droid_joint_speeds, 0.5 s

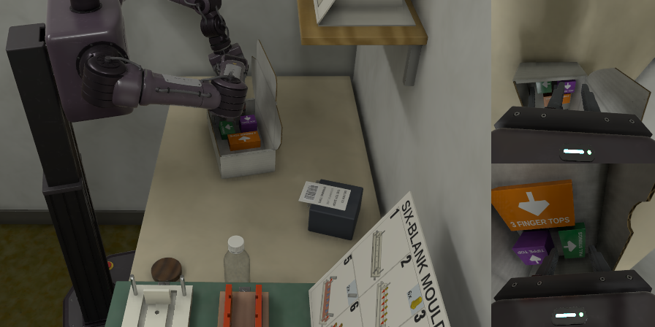R joints 73 3 -101 78 -55 -9 73, 430 145 51, 1 34 -94, -100 5 0, 57. L joints 68 66 -77 114 -65 -14 39, 485 226 152, 30 -22 -93, 95 -1 30, 31. Torso joints 836. Base. Camera 131 -1415 1174, 17 75 -64, 97 -24 -2

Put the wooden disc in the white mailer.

[0.21, 0.52, 0.16, 0.72, -0.23, 0.03, 0.22, 0.48, 0.00, 0.00, 0.00, 0.00, 0.00, 0.00, 0.00, 0.72, -0.001, 0.000, 0.000, 0.000]
